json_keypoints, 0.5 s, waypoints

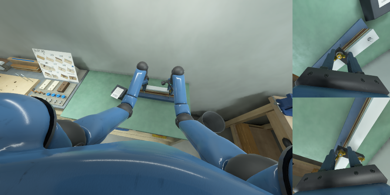R 594 -112 163, 0 0 -100, 83 55 0, 40. L 598 127 162, 0 1 -100, 83 56 0, 40. Base. Camera 96 13 854, 50 9 -86, 17 -99 0
{"right": {"points": [594.3, -111.9, 283.4, 569.0, -128.9, 163.5, 618.9, -95.7, 163.2]}, "left": {"points": [598.8, 126.8, 282.1, 623.2, 144.1, 162.0, 573.2, 110.8, 162.1]}, "base": [0.0, 0.0, 0.000]}

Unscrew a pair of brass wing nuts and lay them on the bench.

{"right": {"points": [594.3, -120.5, 279.9, 584.7, -124.9, 159.9, 603.0, -116.7, 159.8]}, "left": {"points": [598.8, 117.6, 279.3, 608.0, 121.8, 159.3, 589.5, 113.7, 159.3]}, "base": [0.1, -0.5, -0.001]}
